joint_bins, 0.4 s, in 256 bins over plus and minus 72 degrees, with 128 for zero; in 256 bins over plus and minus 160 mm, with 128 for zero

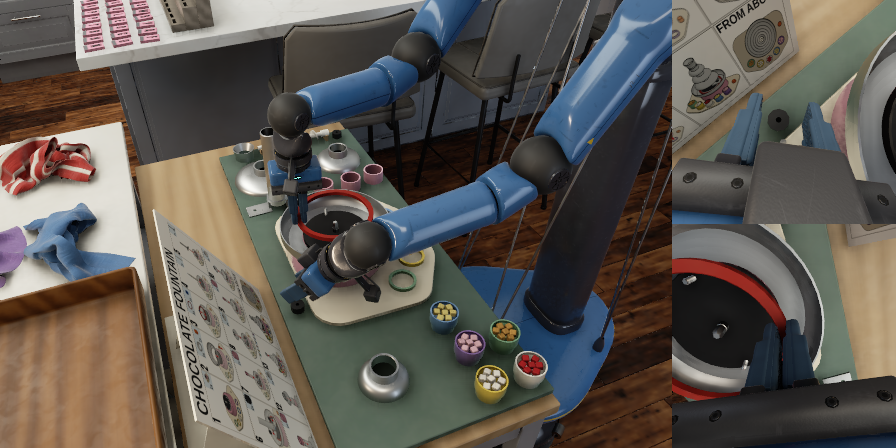R joints -20 42 54 0 -96 120, 633 -12 147, 0 0 -100, 98 -17 0, 7. L joints 1 26 59 36 -62 -62, 683 113 85, 42 -51 -75, -77 -64 0, 41. Torso joints 687. Base. Camera 845 814 835, -25 -72 -64, -93 36 -3

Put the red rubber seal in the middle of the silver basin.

128 126 128 127 132 128 1 128 128 128 128 128 128 111 128 128 128 128
